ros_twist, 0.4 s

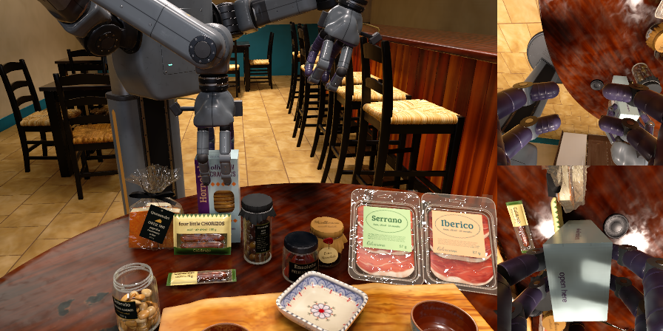R 496 -220 173, 0 0 -100, -66 75 0, 52, tips 22 -36 175, 22 35 176, -22 35 175, -22 -36 176. L 569 37 333, -33 -15 -93, 65 -75 -11, 48, tips 22 34 156, 22 -33 156, -22 -33 156, -22 33 156. Camera 1095 -758 500, -64 68 -37, 73 68 -2

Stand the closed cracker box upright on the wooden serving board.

right_twist: {linear: {x: -0.010, y: 0.011, z: 0.092}, angular: {x: 0.00, y: 0.00, z: 0.00}}
right_gripper: {position: 0.037}
right_thumb: {thumb_x: 0.000, thumb_y: 0.000, thumb_z: 0.000}
right_index: {index_x: 0.000, index_y: 0.000, index_z: 0.000}
right_middle: {middle_x: 0.000, middle_y: 0.000, middle_z: 0.000}
right_ring: {ring_x: 0.000, ring_y: 0.000, ring_z: 0.000}
left_twist: {linear: {x: 0.000, y: 0.000, z: 0.000}, angular: {x: 0.00, y: 0.00, z: 0.00}}
left_gripper: {position: 0.049}
left_thumb: {thumb_x: 0.000, thumb_y: 0.000, thumb_z: 0.000}
left_index: {index_x: 0.000, index_y: 0.000, index_z: 0.000}
left_middle: {middle_x: 0.000, middle_y: 0.000, middle_z: 0.000}
left_ring: {ring_x: 0.000, ring_y: 0.000, ring_z: 0.000}
